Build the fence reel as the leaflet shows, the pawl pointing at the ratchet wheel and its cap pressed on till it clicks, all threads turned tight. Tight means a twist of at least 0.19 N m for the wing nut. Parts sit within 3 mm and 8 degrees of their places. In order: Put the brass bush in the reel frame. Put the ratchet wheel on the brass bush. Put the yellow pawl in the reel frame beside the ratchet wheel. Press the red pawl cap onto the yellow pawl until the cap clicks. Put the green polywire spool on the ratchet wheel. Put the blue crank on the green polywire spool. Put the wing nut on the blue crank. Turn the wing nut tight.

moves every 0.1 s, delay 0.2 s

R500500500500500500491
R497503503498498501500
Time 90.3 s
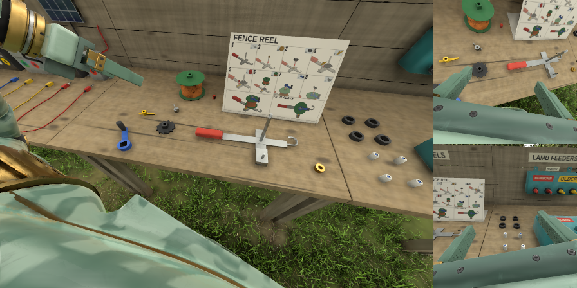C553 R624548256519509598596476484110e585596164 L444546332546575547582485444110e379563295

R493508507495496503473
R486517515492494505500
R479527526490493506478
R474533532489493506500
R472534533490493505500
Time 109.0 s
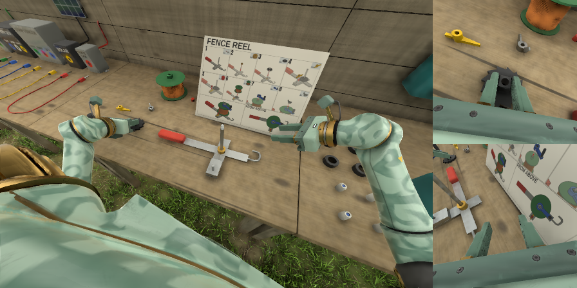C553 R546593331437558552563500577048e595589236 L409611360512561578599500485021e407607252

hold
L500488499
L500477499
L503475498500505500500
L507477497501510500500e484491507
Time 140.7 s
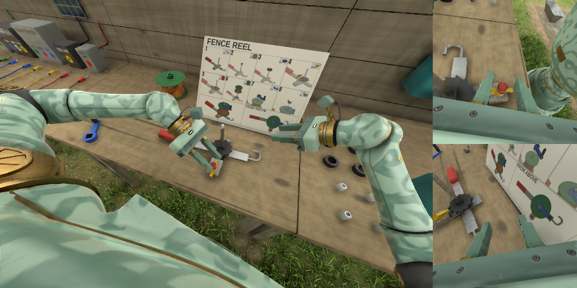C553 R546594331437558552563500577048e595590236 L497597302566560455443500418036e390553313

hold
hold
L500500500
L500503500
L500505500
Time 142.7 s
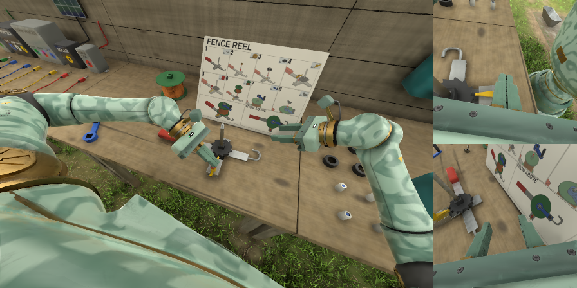C553 R546593331437558552563500577048e595590237 L498598302568556453443501418000e390554313

L496496501
hold
hold
hold
hold
L500500499500500500534
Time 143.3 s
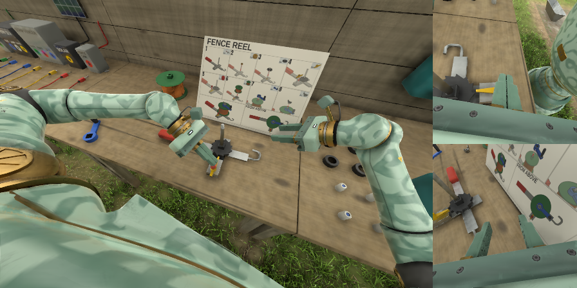C553 R546594331437558552563500577048e595590236 L497597302566561455444500417000e390553313

hold
hold
hold
hold
L500505499
L500510499
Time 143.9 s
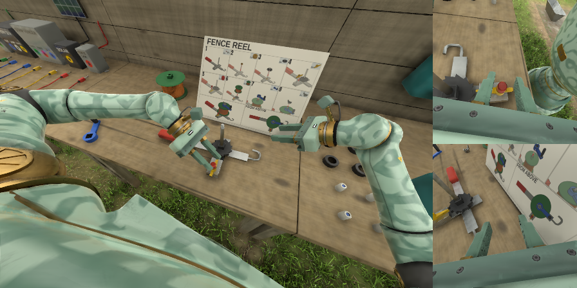C553 R546594331437558552563500577048e595590236 L497597302566561455444500417034e390553313

L500511500
L500509500
L500506499
hold
hold
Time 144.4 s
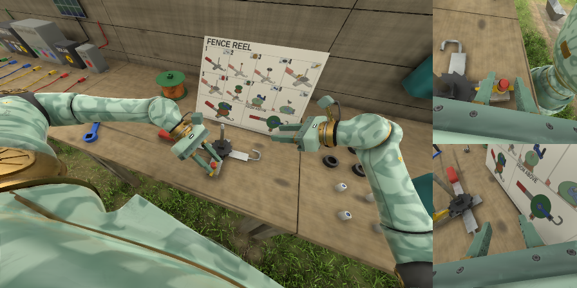C553 R546594331437558552563500577048e595590236 L497602302566561455444500417034e390555313

L499499500500500500466
hold
hold
hold
hold
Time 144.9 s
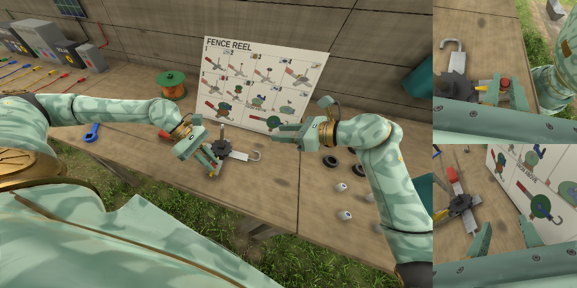C553 R546594331437558552563500577048e595590236 L497602302566561455444500417017e390555313

hold
L500499499
L501497499
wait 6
L501500499
hold
hold
L500493499
L500486498
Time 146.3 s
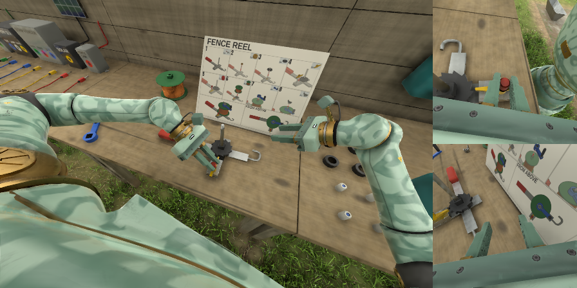C553 R546594331437558552563500577048e595590236 L497602302565561455444500417017e391555313

L500489498501500501500
hold
hold
hold
hold
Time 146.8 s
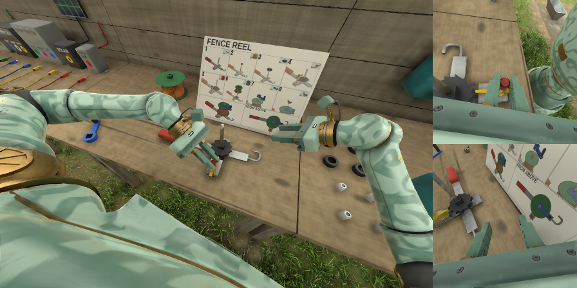C553 R546594331437558552563500577048e595590236 L497598302565562456444500417017e390553314

L500500500
L500502501
L500504501499500499500
L500505500
L500505500
L500505500
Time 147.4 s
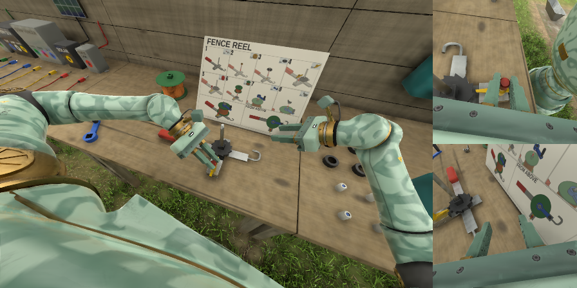C553 R546594331437558552563500577048e595590236 L497599302565561455444500417017e390554313

L499505500
L499507500
hold
L500501499
hold
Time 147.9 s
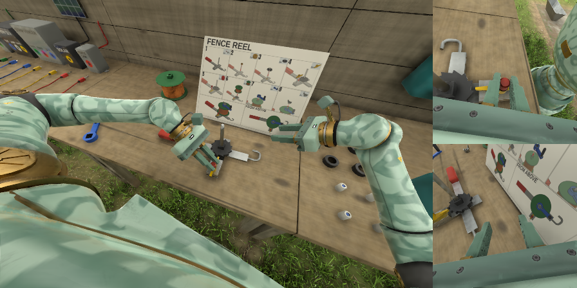C553 R546594331437558552563500577048e595590236 L497602302566561455444500417017e390555313

hold
L500502500
L501504499
L501506499
L501507499
L501508499
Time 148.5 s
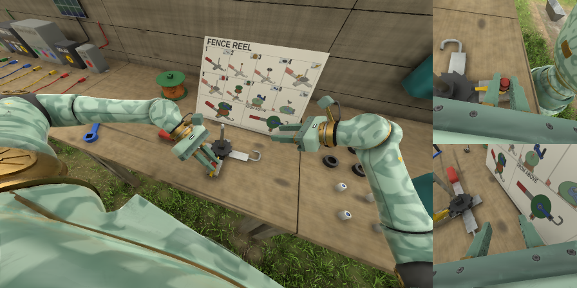C553 R546594331437558552563500577048e595590237 L497602302566560455444500417017e391555313

hold
hold
hold
L502509499
L502511499
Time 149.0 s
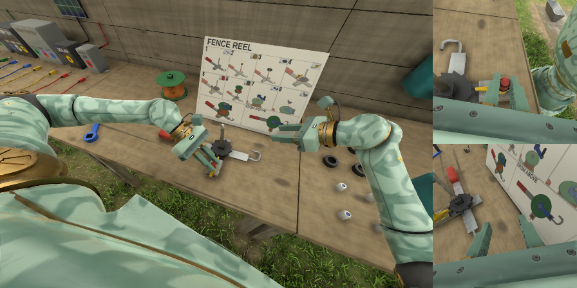C553 R546594331437558552563500577048e595590237 L497602302566560455444500417017e391555313

L502513499
L502513499501500502500
hold
hold
hold
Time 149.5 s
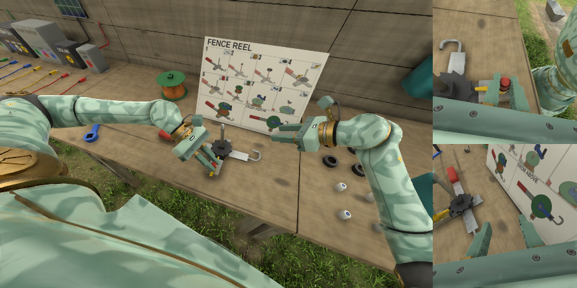C553 R547594331437558552563500577048e595590237 L497603302566560455443501418017e391556314

L501506499
L500500499
L500499499
hold
hold
hold
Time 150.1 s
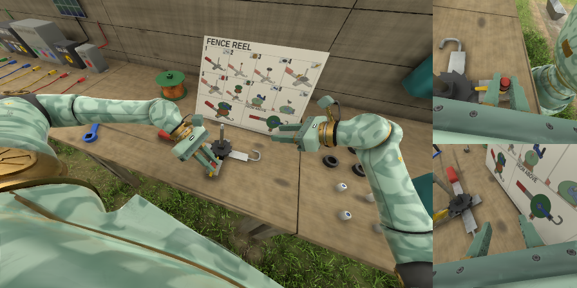C553 R546594331437558552563500577048e595590236 L497602302565561455444500417017e390555313

L500500500500500500510
hold
hold
L500498500
L499497500500500500473
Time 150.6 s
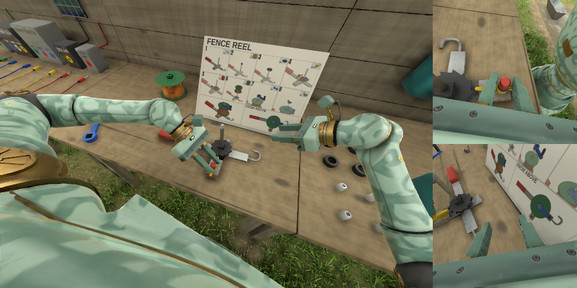C553 R546594331437558552563500577048e595589236 L497603302565561456444500417027e391555313

L499497500
hold
hold
hold
hold
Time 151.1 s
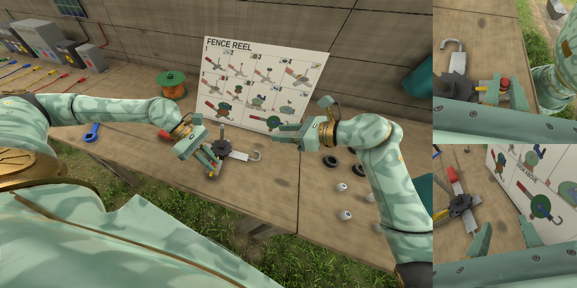C553 R546594331437558552563500577048e595590236 L497602302565561455444500417017e390555313

L500491499
L500484499
L500488499
hold
L500499500
hold
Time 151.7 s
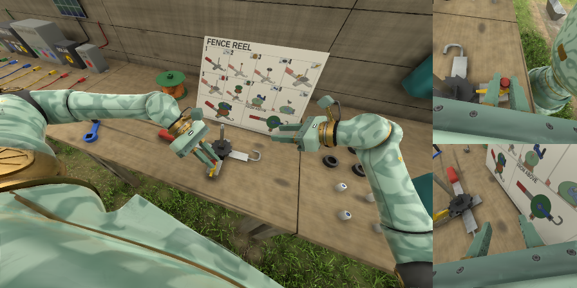C553 R546594331437558552563500577048e595590236 L497597302565561456444500417017e390553313

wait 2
L500501500
L500504500
L500505500
L499505500
L499505500
L500506500
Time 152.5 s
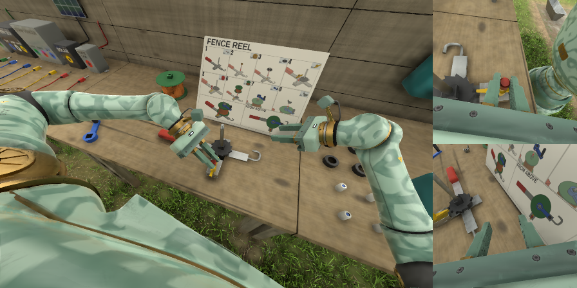C553 R546594331437558552563500577048e595590236 L497599302565561455444500417017e390554313

L500506499
L500506499
L500504500
L500501500
hold
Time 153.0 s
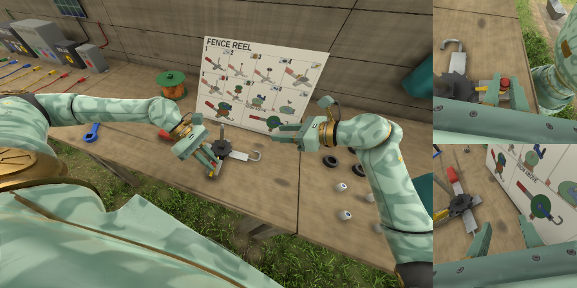C553 R546594331437558552563500577048e595590236 L497602302565561455444500417017e390555313

hold
L500502500
L500504500
L500506500501500501500
L500508499
L500510499
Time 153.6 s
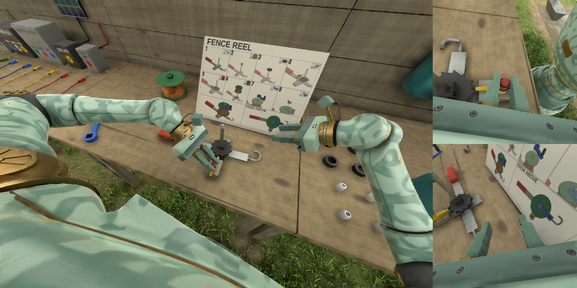C553 R546594331437558552563500577048e595590237 L497602302566561455444500417017e391555313

L500512499500500502500
L500513499
L500514499
L500514499501500503500
hold
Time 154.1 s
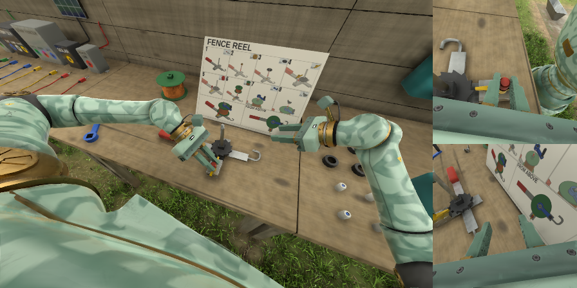C553 R546594331437558552563500577048e595590237 L497603303566561456444501417017e391556314

R500500501
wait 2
L500512499
L500511499
L500510499
L500509500500500502500
L500508500
L500507500
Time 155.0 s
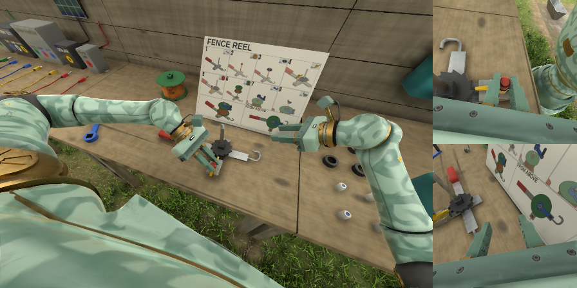C553 R546594331437558552563500577048e595590237 L497603302566561456444501417017e391555313

L500506500
L500505500
L500504500
L500503500500500501500
hold
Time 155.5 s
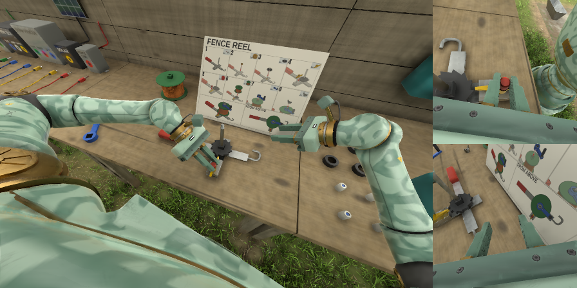C553 R546594331437558552563500577048e595590237 L497603302565561456444501417017e391555313

hold
L500502500
hold
L500501500
L500500500
hold
L500499500
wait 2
L500500500500500500500
hold
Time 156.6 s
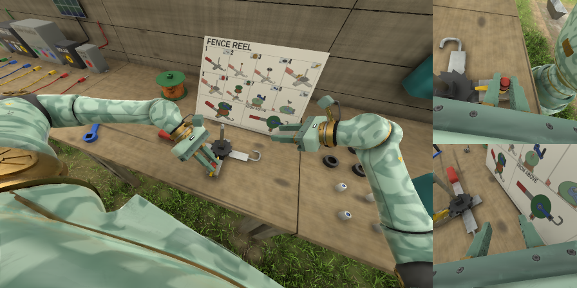C553 R546594331437558552563500577048e595590236 L497603302565561456444500417017e391555313

hold
hold
L500500500500500500500
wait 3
L500500500500500500519
hold
hold
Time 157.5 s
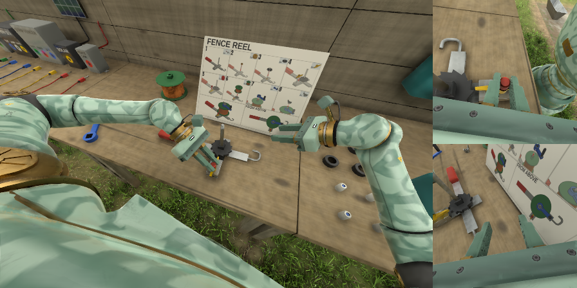C553 R546594331437558552563500577048e595590236 L497603302566561456443501418017e391555313

hold
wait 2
L497489501
L494480503500499501500
L495483505500496501500
L498491508500492500500
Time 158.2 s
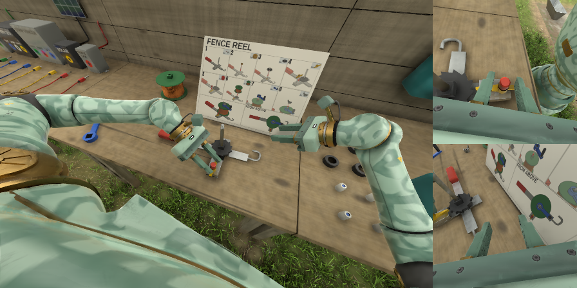C553 R546594331437558552563500577048e595590236 L496601302566561456444501417036e390555313

L498493517500487500500
L497492527500484500503
L495491538500482500500
L494490545500481500504
L493489550500480500500
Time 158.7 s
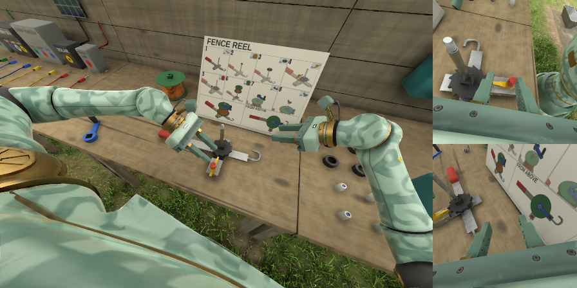C553 R546594331437558552563500577048e595590236 L495595311572562468460500409039e385549310

L492488554500480500500
L490488555500481500500
L489488555501481500500
L488488555501480500500
L487488553500480500500
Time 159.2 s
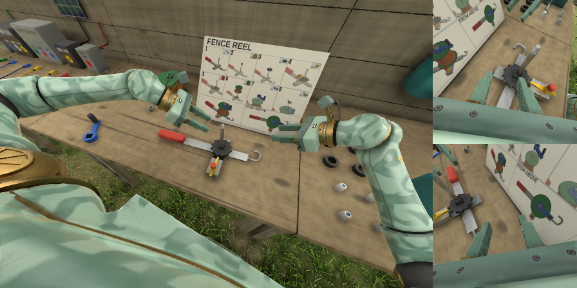C553 R546594331437558552563500577048e595590236 L491589338578562496495499400043e383545308

L486488551500481499500
L484489549501481499500
L482489547501481499500
L480490545501480499500
L478491542501480500500
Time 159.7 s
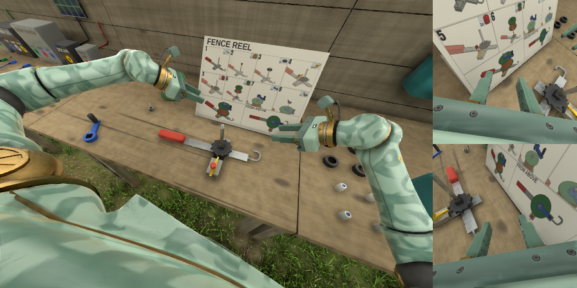C553 R546594331437558552563500577048e595590236 L483583367575562524531500405043e384545309

L477492539501481500500
L476493537501481499500
L474495535501481499500
L472496532501480499500
L471497529501480499500e501496502
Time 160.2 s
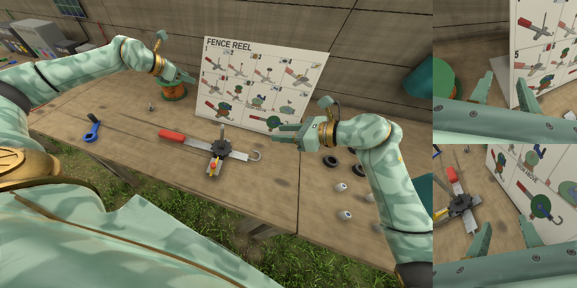C553 R546594331437558552563500577048e595590236 L471579390562560550563500422043e386545311

L471499527502480500500
L470500525502481500500
L470503523501481500500
L472505520501481500500
L476507518501481500500
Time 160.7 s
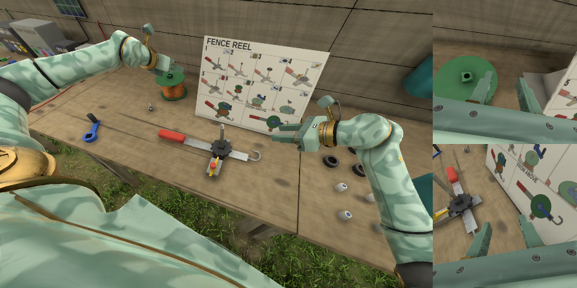C553 R546593331437558552563500577048e595589236 L455577407541558570586500450043e386544312

L479509515501482500500
L486509510500485500500
L493507506500490500500
L498503502500495500500
L500501500
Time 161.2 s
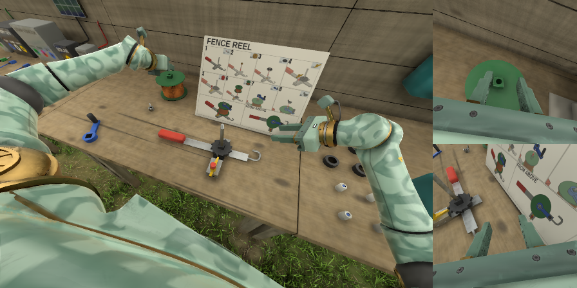C553 R546593331437558552563500577048e595589236 L443581416516557580598500481043e390547314

hold
hold
L500506503
L500513506501499500500
L500517506
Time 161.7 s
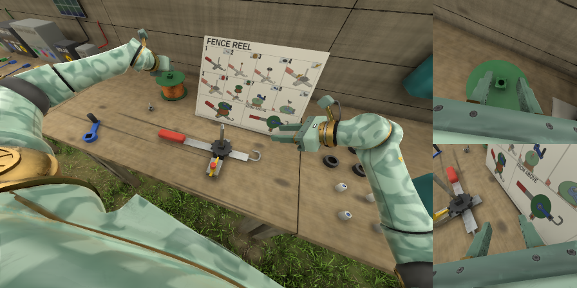C553 R546593331437558552563500577048e595589236 L443582417512557581599500485043e391548315

L500516506
L500513505
L500510503
L500505501
L500501500
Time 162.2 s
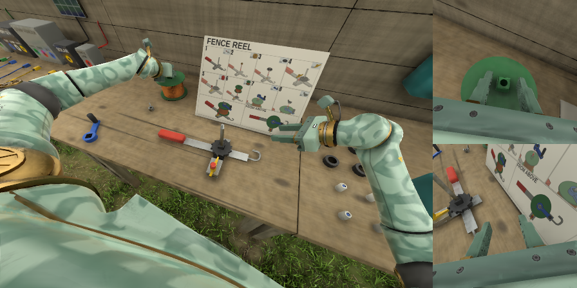C553 R546593331437558552563500577048e595589236 L443591420512557581599500486043e393552317

hold
L500499499500500501460
L500499499500500501460
L500499500500500500478
hold
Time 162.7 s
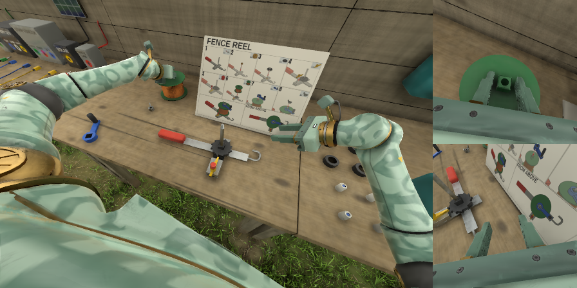C553 R546593331437558552563500577048e595589236 L443592420511557581599501486022e394552317

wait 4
L499499500
hold
hold
hold
L500488499
L500477499
L501471498501504500500
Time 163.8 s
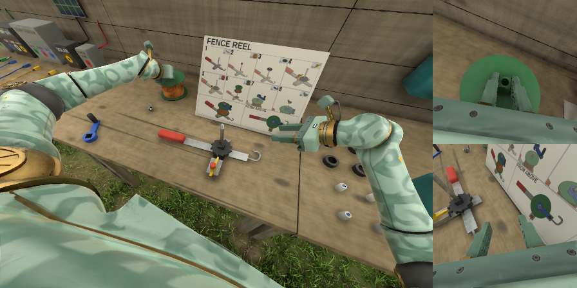C553 R546593331437558552563500577048e595589236 L443592421511557581599501486022e394552317

L503470495501509500500
L505465490501513500500
L509458485501516500500
L512455480501518500500
L514454476501518500500
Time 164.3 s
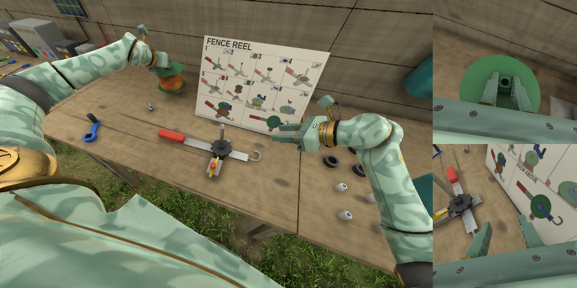C553 R546594331437558552563500577048e595589236 L444578418521558579597501474022e391547315

L517455472501518499500
L520458469501518499500
L523461467501518500500
L525464465501519500500
L526470463501519500500
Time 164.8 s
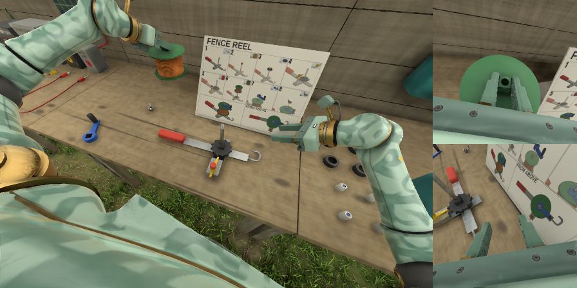C553 R546594331437558552563500577048e595589236 L452556405546557568583500444022e385540311

L527473462501518500500
L529477460501518499500
L531482458500518499500e500496500
L531486457500518500500e502497502
L531489456501519500500e502497503
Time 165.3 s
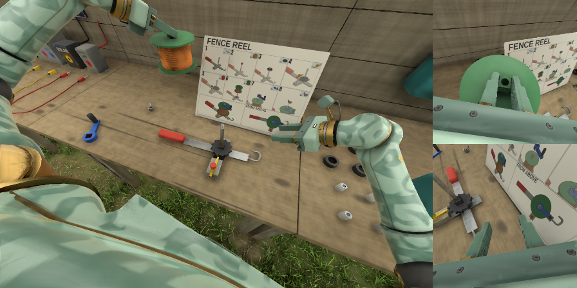C553 R546594331437558552563500577048e595589236 L467540386566557548559500419022e385537310

L531494455500519500500e502500503
L531498454500518500500
L531502453500518500500
L530505452500518500500
L529509453500518500500
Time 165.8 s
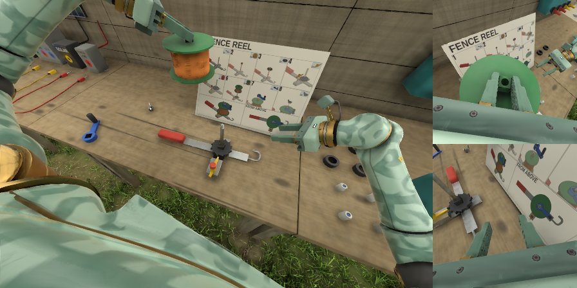C553 R546593331437558552563500577048e595589236 L483536362579557523528500404022e386536311

L527512453500519500500
L525516455500519500500
L522518457500518500500
L518520463499517500500
L513519471499517500500
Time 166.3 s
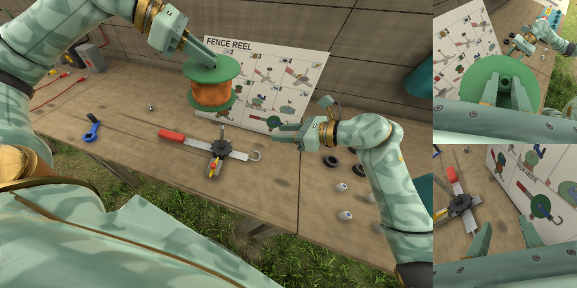C553 R546593331437558552563500577048e595589236 L498542337582557495494501400022e391539316

L507515482500513499500
L502511491500509499500
L500505496
hold
hold
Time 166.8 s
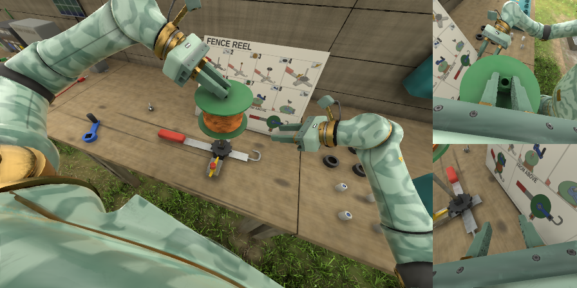C553 R546593331437558552563500577048e595589236 L504551324579556475470500405022e395544319

hold
L500499499
L500502500
L500504501500501500500
L500504502
L500503501499500500500
